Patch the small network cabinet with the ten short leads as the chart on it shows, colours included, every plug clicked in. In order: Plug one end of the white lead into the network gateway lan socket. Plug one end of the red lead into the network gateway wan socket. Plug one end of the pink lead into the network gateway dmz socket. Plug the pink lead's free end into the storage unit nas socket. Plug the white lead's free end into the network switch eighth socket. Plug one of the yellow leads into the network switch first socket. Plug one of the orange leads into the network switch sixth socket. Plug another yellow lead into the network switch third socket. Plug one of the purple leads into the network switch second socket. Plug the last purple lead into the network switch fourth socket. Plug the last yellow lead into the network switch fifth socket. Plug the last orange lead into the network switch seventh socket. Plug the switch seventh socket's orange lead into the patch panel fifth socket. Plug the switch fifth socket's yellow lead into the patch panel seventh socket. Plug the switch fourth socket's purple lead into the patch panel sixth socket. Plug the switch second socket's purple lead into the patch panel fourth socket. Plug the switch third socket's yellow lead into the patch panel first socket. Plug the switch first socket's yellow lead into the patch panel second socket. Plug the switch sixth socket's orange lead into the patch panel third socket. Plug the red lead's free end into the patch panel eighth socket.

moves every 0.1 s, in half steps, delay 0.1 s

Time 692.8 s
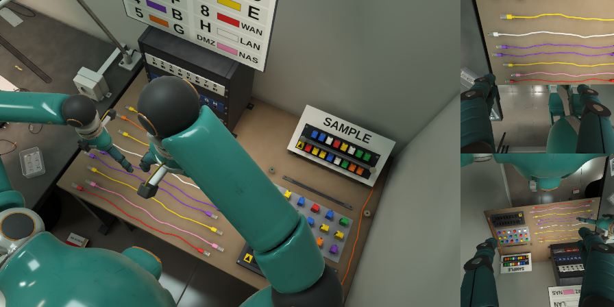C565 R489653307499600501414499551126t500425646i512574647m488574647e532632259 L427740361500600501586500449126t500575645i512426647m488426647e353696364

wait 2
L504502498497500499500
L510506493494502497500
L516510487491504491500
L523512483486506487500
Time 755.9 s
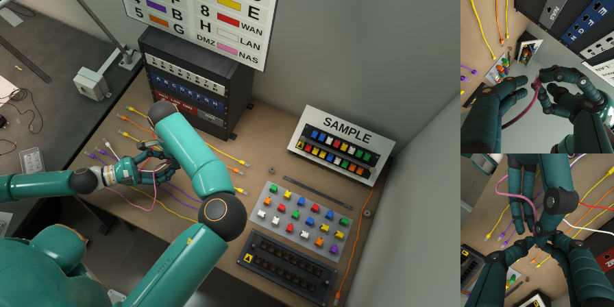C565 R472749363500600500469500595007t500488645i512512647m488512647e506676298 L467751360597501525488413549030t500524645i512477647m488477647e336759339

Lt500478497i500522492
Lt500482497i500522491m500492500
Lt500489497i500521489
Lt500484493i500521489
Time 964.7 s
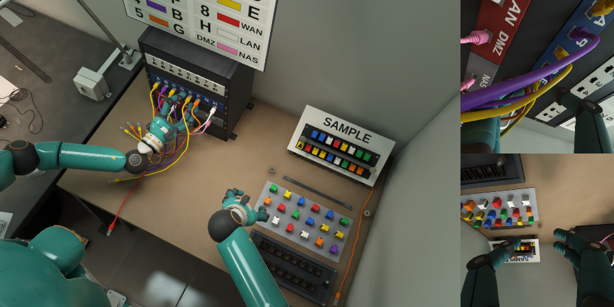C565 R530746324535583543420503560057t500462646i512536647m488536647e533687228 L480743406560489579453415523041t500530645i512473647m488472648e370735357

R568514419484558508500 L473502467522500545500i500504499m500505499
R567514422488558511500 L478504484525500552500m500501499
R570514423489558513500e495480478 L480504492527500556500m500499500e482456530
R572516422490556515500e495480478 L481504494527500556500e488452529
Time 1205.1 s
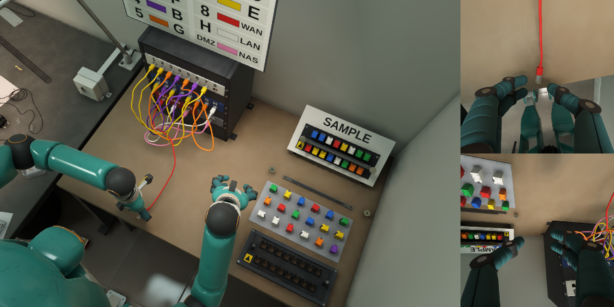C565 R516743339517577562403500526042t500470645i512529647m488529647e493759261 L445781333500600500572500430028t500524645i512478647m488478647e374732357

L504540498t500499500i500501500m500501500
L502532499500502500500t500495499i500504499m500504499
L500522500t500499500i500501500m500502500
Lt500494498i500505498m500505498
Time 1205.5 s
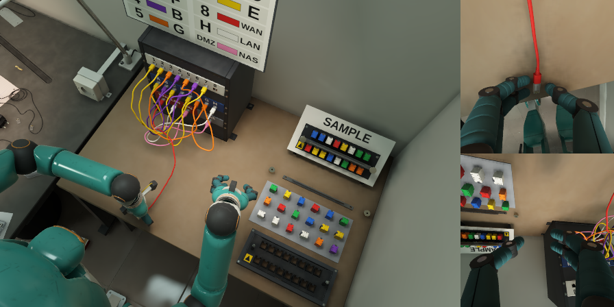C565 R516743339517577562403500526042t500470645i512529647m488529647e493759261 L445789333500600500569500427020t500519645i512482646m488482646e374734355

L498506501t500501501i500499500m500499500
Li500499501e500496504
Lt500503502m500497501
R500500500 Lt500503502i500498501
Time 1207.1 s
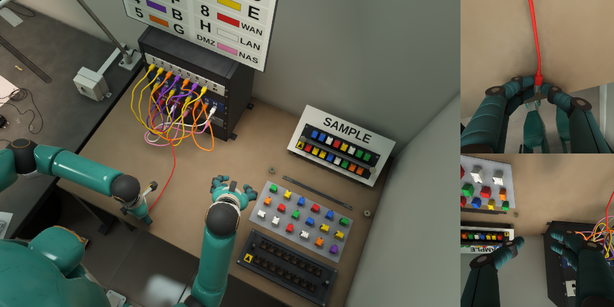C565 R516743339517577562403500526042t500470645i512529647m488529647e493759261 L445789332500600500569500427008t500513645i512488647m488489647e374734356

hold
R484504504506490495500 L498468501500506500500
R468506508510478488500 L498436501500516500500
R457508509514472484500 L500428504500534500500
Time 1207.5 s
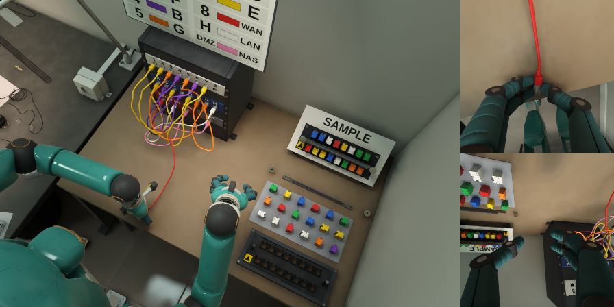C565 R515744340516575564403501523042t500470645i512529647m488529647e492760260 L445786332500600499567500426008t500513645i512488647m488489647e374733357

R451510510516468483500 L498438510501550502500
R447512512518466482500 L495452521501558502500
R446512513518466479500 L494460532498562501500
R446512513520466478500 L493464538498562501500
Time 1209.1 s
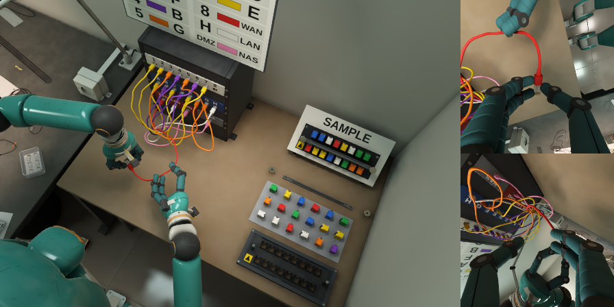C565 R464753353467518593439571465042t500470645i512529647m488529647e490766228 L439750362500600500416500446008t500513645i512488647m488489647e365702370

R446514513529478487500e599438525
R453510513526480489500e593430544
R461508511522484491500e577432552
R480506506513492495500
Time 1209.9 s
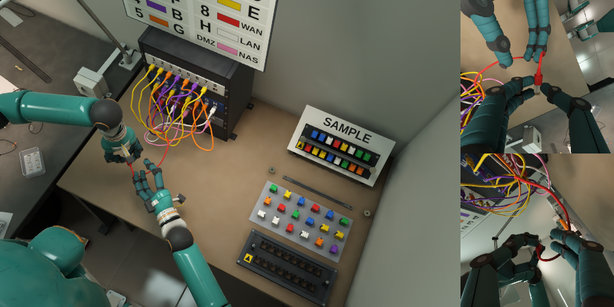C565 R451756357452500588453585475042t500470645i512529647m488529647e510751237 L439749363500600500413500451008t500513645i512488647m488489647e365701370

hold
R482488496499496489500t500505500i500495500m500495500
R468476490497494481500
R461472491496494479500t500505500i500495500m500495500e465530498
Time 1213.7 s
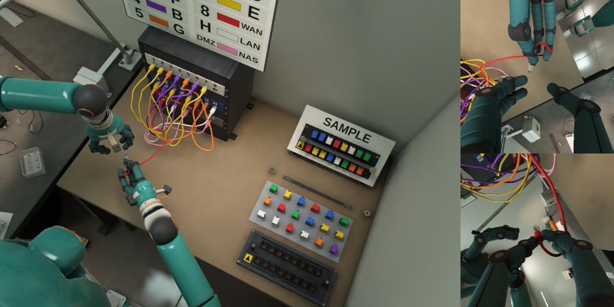C565 R441750358450511586468590470010t500495644i512513644m488532646e502758242 L428739369502600503410503456031t500525645i512477647m488476647e353692373

R561448495496524505500e489508479 L431504532527550491500
R578436493494532505500 L436506529529554491500
R582434493492534506500 L438508528530552493500
R583434495492536506500 L439508530532552492500e401506479
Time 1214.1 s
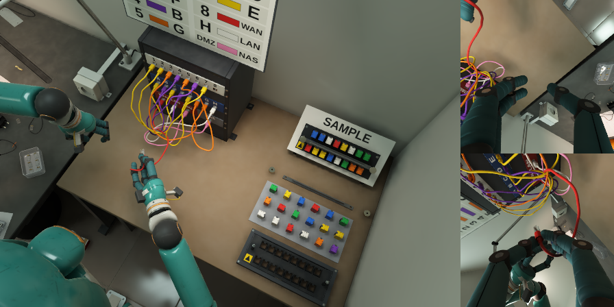C565 R457737357469514594459587474011t500495644i512513644m488532647e499760239 L414740376513597522401514495031t500525645i512477647m488476647e332691371

R583432495492536506500 L448508539533552494500
R583434495492534506500 L461510550535552498500
R581436505492536506500e498492548 L470510559536550499500
R577444518492538506500e492490567 L473512561538548500500
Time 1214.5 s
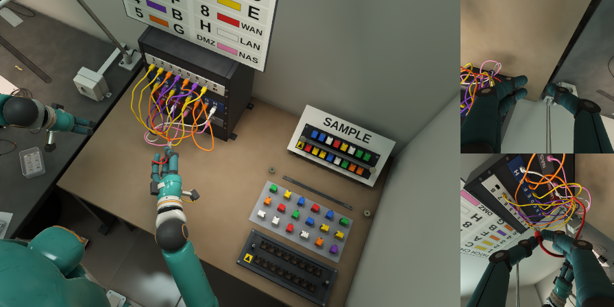C565 R473724356491518598450584480011t500495644i512513644m488532647e499760242 L405741386526589537407514533031t500525645i512477647m488476647e317691367

R566460544492534506500e491486582 L476510558536544499500
R552484577494528505500e484484590 L479510550531538499500
R542498598496520505500e485480583 L485506535522526500500
R539504601e493472569 L494502514510510502500
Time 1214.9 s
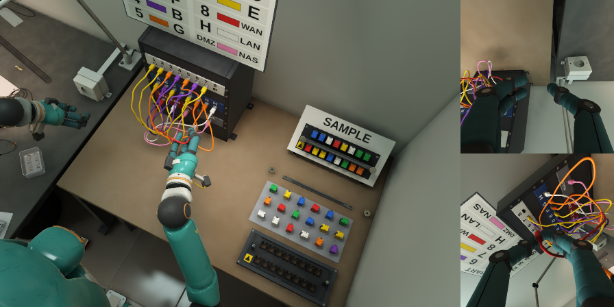C565 R487717368512523596442580488011t500495644i512513644m488533647e497757259 L401743398540578549421502561031t500525645i512477647m488476647e304690361

R538504595e502468555
R534504582e504472546 L502500499500500500500
R524502564501500497500e501476536
R517502545e500482525
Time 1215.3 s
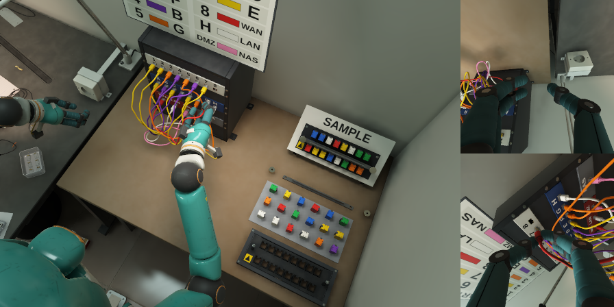C565 R496718389515524596441580489011t500495644i512513644m488533647e496750274 L401743399541577550423500563031t500525645i512477647m488476647e303690360

R510500528
hold
hold
R500500500
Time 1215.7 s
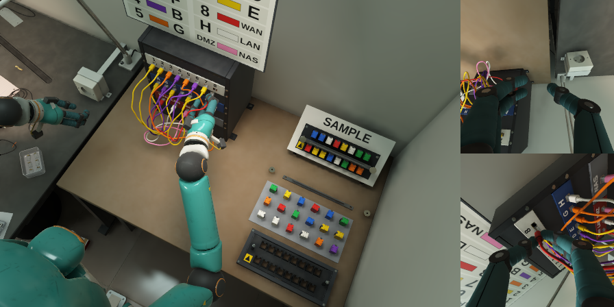C565 R497718392515524596442580489011t500495644i512513644m488533647e496748276 L400743399541577550423500563031t500525645i512477647m488476647e303690360

hold
R505502504499494503500
R509500509497482508500
R512498510497482508500
R509498509497490504500 L500500500
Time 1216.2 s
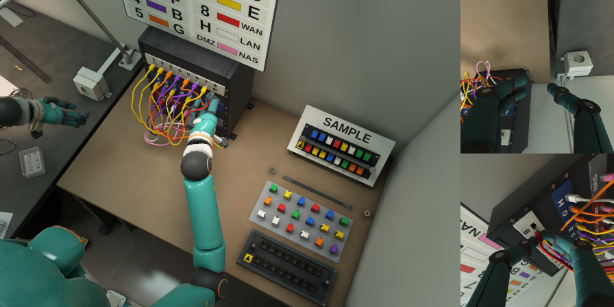C565 R498718394506525597440578484011t500495644i512513644m488533647e501745275 L400743399541577550422500563031t500525645i512477647m488476647e303690360

R505498506
R505494502
R507494501
R509494500
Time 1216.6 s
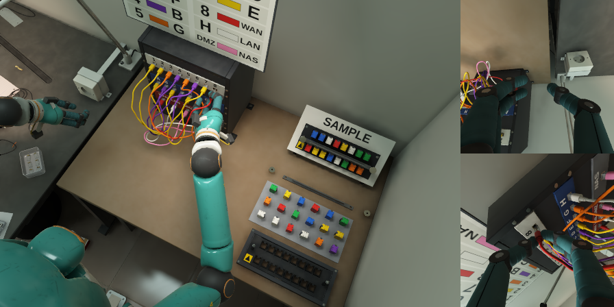C565 R499717394503526597440578481012t500495644i512513644m488534647e502743275 L400743399541577550422500563031t500525645i512477647m488476647e303690360

R508494498
R504496500
R501502502504504500500
R497506504512512498500
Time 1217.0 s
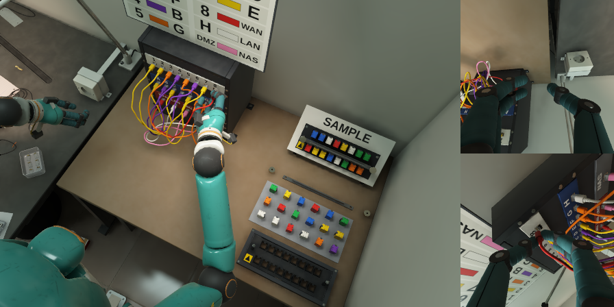C565 R501716394504525597440578482011t500495644i512513644m488533647e503743275 L400743399541577550422500563031t500525645i512477647m488476647e303690360

R495508503518518495500
R494510505521518493500
R494508505521518493500
R495510507519518492500e434542503
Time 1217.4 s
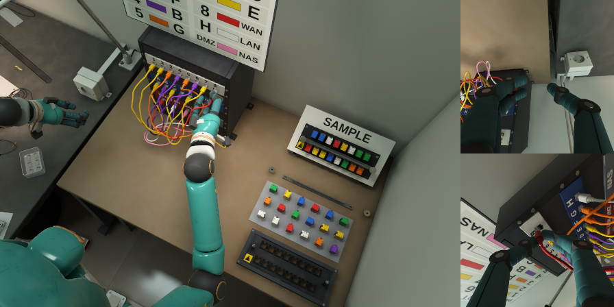C565 R500717394516512598441581499010t500496644i512513644m488533646e493752274 L400743398541577550422500563031t500525645i512477647m488476647e303690360

R496510509517516493500
R494508510515514494500
R496508509509510495500
R497506508505506497500
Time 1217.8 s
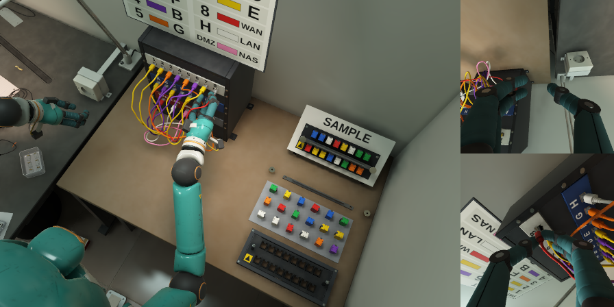C565 R499719395526500596446583514010t500496644i512513644m488532646e482758275 L400743398541577550422500563031t500525645i512477647m488476647e303690360

Rm500501501
R499504507
hold
Rm500499499
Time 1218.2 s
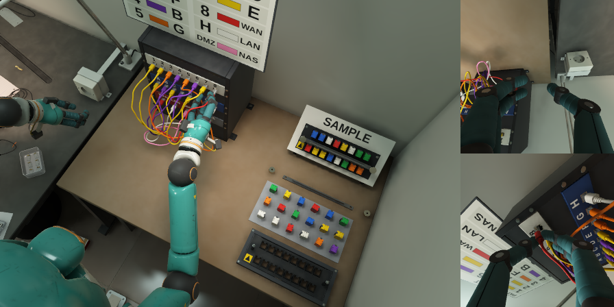C565 R498719395528498596447583517011t500496644i512513644m488533647e480758275 L400743398541577550422500563031t500525645i512477647m488476647e303690360

hold
R499502503
R498500496
R494498489
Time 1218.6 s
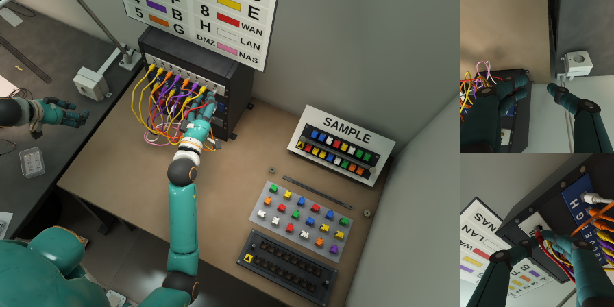C565 R498719395528499596447583517010t500495644i512513644m488533646e480759275 L400743399541577550422500563031t500525645i512477647m488476647e303690360

R492498484
R494498488496496502500
R499498494487486505500
R504498500480478508500
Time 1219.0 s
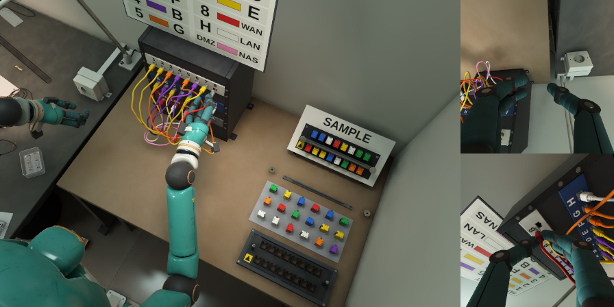C565 R497719393526501597446583513010t500495644i512513644m488532646e485758273 L400743399541577550422500563031t500525645i512477647m488476647e303690360

R504496500478474509500
R503498501478474509500e569450502
R503498501477476508500
R503498501481482508500
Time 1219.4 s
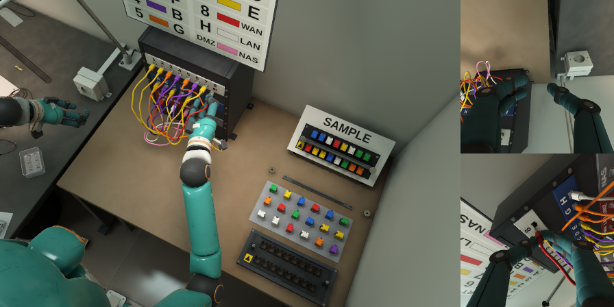C565 R497719393509516598440580493010t500495644i512513644m488532646e497750273 L400743399541577550422500563031t500525645i512477647m488476647e303690360

R502498499491490505500
hold
hold
hold
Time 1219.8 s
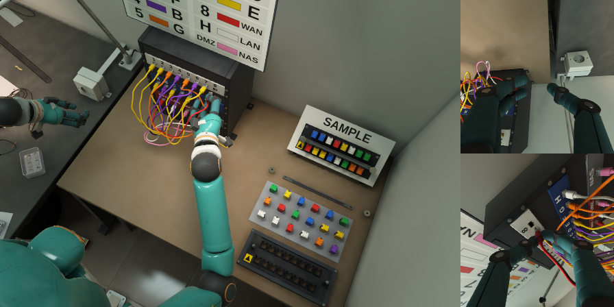C565 R497718393500524597439577481010t500495644i512513644m488532646e503744273 L400743399541577550422500563031t500525645i512477647m488476647e303690360

R504500507498502496500
R509498513496504493500
R507498514
R505498509
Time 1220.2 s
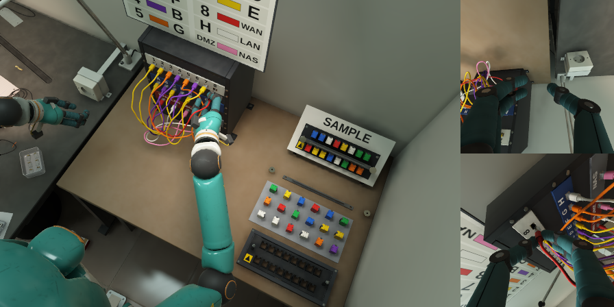C565 R499718395503526597441578481010t500495644i512513644m488532646e503743275 L400743399541577550422500563031t500525645i512477647m488476647e303690360

R505498502
R506496499
R508492498
R508492498
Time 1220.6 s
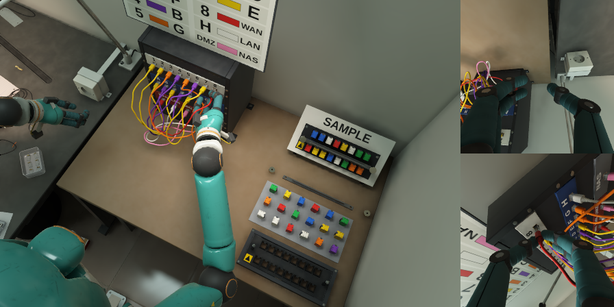C565 R500717395503526597441578481010t500495644i512513644m488532646e503742275 L400743399541577550422500563031t500525645i512477647m488476647e303690360

R506496499
R503498501502502499500
R499500503510508497500
R496504502518514495500
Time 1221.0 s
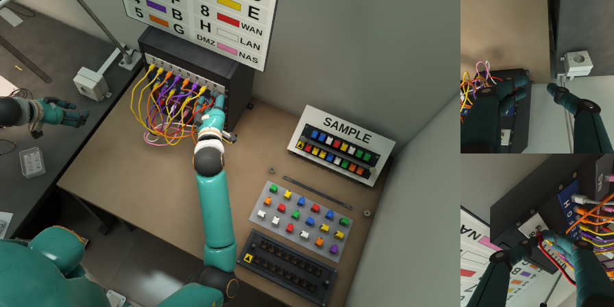C565 R500717395505523597441579484010t500496644i512514644m488532646e503743275 L400743399541577550422500563031t500525645i512477647m488476647e303690360

R495506503520518494500
R495506503520518494500
R493506504519518492500
R494506505519516492500
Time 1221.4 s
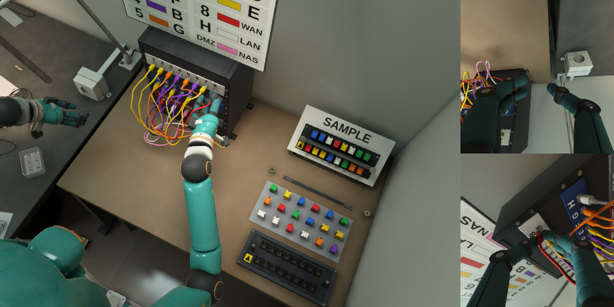C565 R499718395519509598444583503010t500496644i512514644m488532646e492752274 L400743399541577550422500563031t500525645i512477647m488476647e303690360

R496506505517514493500
R496504505513512495500
R497502506509508495500
R498502505
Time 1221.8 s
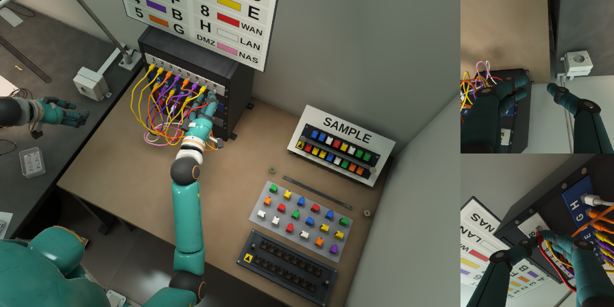C565 R499719396527499596448584515010t500495644i512514644m488532646e483757275 L400743399541577550422500563031t500525645i512477647m488476647e303690360

hold
R500500504
hold
hold
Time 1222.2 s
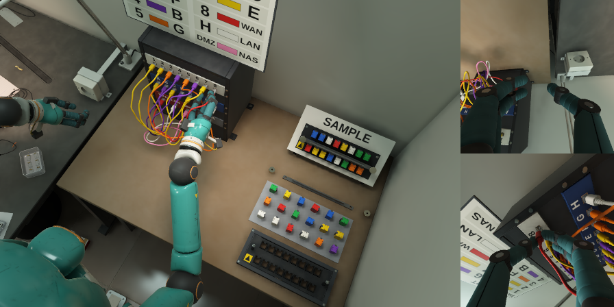C565 R498719396527499596448584516010t500495644i512514644m488532646e482757275 L400743399541577550422500563031t500525645i512477647m488476647e303690360

R506502511e493500508
R508502516e495496512
R509502518e501492511
R510502515e504492507 L501500502
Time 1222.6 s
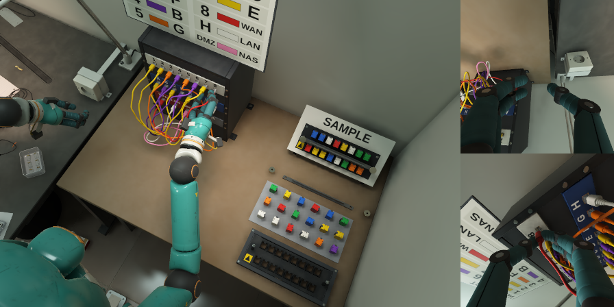C565 R499719397527499596448584516010t500496644i512514643m488533646e481757276 L400743398541577550422500563031t500525645i512477647m488476647e303690360

R510502515e504494507
Re504494507
hold
hold
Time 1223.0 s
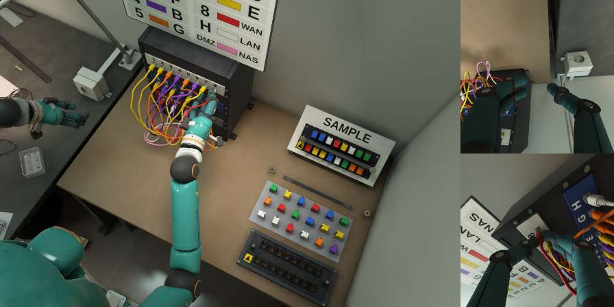C565 R499719397527499596448584516010t500496644i512514643m488533646e482757276 L400743398541577550422500563031t500525645i512477647m488476647e303690360

R509504513
R511504517
R512506519
R514506522
R516506526
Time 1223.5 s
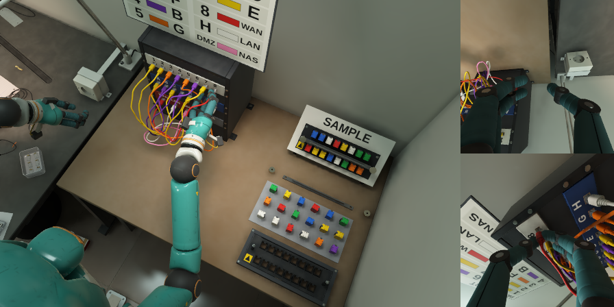C565 R499720398527499596448584516010t500496643i512514643m488533646e482757276 L400743398541576550422500563031t500525645i512477647m488476647e303690360

R517506525
R516506521
R516508521
hold
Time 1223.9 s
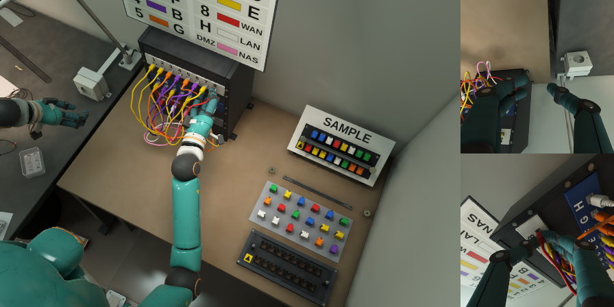C565 R500719399527498596448584516009t500497643i512515642m488533646e482756277 L400743398541576550422500563031t500525645i512477647m488476647e303690360

R515506519
R509504509
R501500497
R496498493
R495498491
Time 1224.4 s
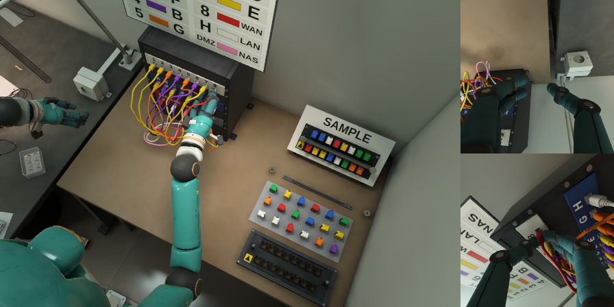C565 R499720398527499596448584516010t500497644i512515643m488533646e482757276 L400743399541577550422500563031t500525645i512477647m488476647e303690360

hold
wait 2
Rt500512494i500481492
Rt500504498i500493498
Rt500499500i500501500m500501500
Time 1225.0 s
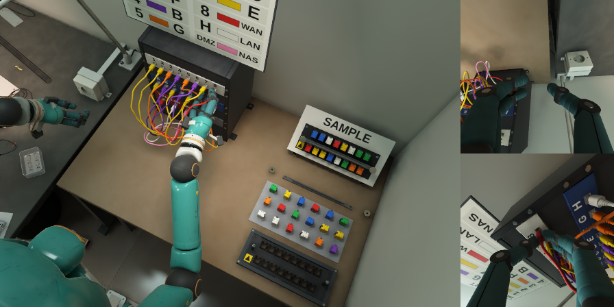C565 R499720398527499596448584516011t500496644i512515644m488533646e482757276 L400743399541577550422500563031t500525645i512477647m488476647e303690360

Rt500498500i500502500m500502500
R497498495500500500500t500497500i500502499m500504500
Rt500496500i500502499m500505500
Rt500480500i500512500m500511500
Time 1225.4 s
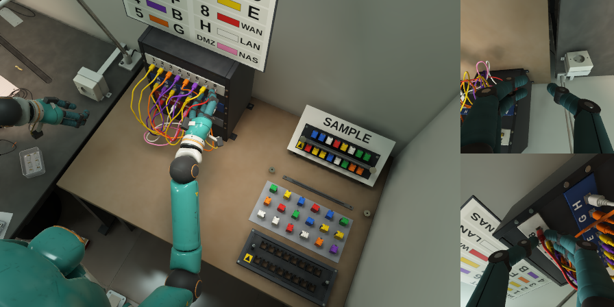C565 R499719397528498596449584516017t500493644i512519645m488535646e482757276 L400743399541577550422500563031t500525645i512477647m488476647e303690360

Rt500478501i500515501m500507500
Ri500512502m500503500
Ri500503501m500497500
Rt500496500i500497501m500495500
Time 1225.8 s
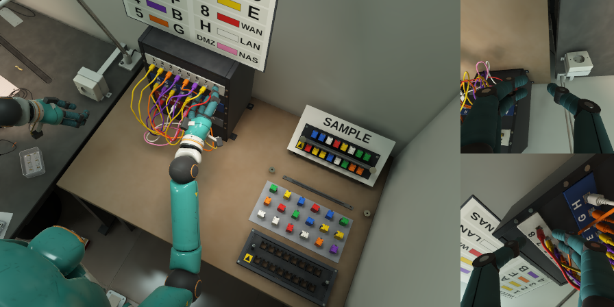C565 R499719397527499596449584516048t500472645i512532646m488543646e482757276 L400743399541577550422500563031t500525645i512477647m488476647e303690360

Rm500493500
R498500496499500498500i500498500m500493500
R487500471493500486500m500493500
R477502447485500472500m500493500
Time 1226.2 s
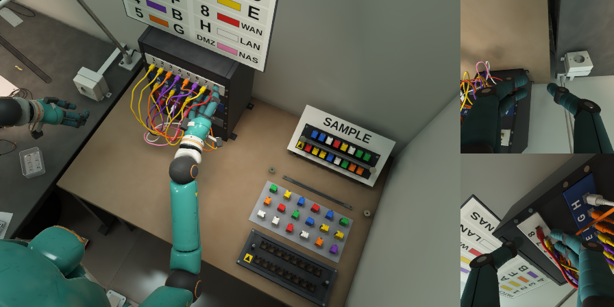C565 R498719396527499596450585515045t500470645i512529646m488535646e482757275 L400743399541577550422500563031t500525645i512477647m488476647e303690360

R479506448480500457500e539502462
R488506459474500446500e551488473
R494508467469500442500e559476478
R496508466469500442500m500499500e560470482
